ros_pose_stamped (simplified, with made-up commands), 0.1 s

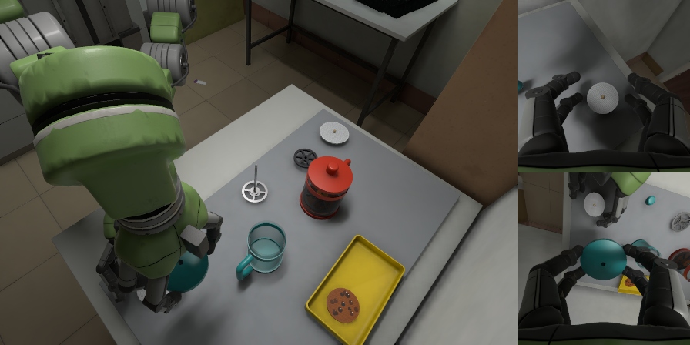R 670 -232 215, 0 0 -100, -26 97 0, 54, tips 19 -35 146, 18 35 146, -18 35 146, -18 -36 146. L 600 -280 67, 63 -40 -67, -53 -85 0, 68, tips 18 42 147, 18 -42 146, -18 -42 147, -18 42 147. Base. Camera 825 -265 600, -39 44 -81, 71 70 4
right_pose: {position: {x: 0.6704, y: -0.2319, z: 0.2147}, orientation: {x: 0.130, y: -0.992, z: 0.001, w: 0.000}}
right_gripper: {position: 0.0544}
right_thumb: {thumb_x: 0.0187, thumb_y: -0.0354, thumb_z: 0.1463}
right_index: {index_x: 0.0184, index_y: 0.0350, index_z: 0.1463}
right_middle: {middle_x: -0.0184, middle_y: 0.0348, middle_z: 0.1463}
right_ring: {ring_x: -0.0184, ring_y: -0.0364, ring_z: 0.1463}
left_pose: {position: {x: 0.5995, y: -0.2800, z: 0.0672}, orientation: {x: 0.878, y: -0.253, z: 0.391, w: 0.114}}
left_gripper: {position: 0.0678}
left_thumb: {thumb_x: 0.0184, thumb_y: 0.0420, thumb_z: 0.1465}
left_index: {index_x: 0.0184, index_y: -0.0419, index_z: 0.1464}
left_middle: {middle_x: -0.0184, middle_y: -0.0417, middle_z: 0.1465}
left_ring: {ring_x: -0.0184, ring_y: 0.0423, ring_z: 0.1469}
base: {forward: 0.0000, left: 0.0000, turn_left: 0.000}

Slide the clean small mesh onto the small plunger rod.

right_pose: {position: {x: 0.6709, y: -0.2322, z: 0.2145}, orientation: {x: 0.130, y: -0.992, z: 0.002, w: 0.000}}
right_gripper: {position: 0.0395}
right_thumb: {thumb_x: 0.0188, thumb_y: -0.0278, thumb_z: 0.1452}
right_index: {index_x: 0.0164, index_y: 0.0232, index_z: 0.1438}
right_middle: {middle_x: -0.0204, middle_y: 0.0238, middle_z: 0.1443}
right_ring: {ring_x: -0.0204, ring_y: -0.0234, ring_z: 0.1443}
left_pose: {position: {x: 0.6007, y: -0.2801, z: 0.0561}, orientation: {x: 0.878, y: -0.253, z: 0.391, w: 0.114}}
left_gripper: {position: 0.0690}
left_index: {index_x: 0.0184, index_y: -0.0421, index_z: 0.1464}
left_middle: {middle_x: -0.0184, middle_y: -0.0420, middle_z: 0.1465}
left_ring: {ring_x: -0.0184, ring_y: 0.0420, ring_z: 0.1469}
base: {forward: 0.0001, left: 0.0000, turn_left: 0.000}
